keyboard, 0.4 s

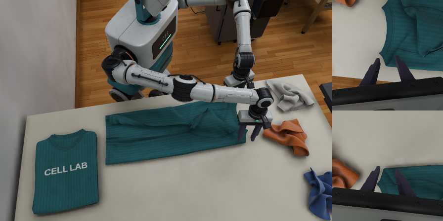R 348 1012 378, -1 97 -25, -100 0 2, 48. L 317 1014 595, 3 100 -8, -91 0 -41, 48. Base. Camera 1871, -2 89 46, 100 2 0

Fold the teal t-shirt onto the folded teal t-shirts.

R> d1 f8 w4 L> a2 f9 w8
